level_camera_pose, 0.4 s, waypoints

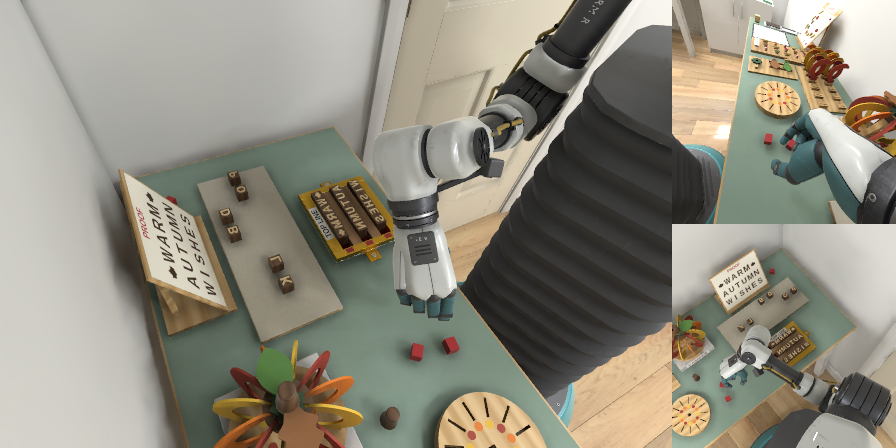R 192 516 284, 31 95 1, 3 0 -100, 15, tips 15 26 124, 16 68 126, 7 43 74, -10 40 66, -21 39 59. Base. Camera 597, 6 78 63, 100 -8 0
R548629321531595501503500400015t500500500i500500500m500500500r500500500l500500500 B500500500

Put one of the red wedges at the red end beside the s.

R552636309533594510529500404015t500499500r500501500
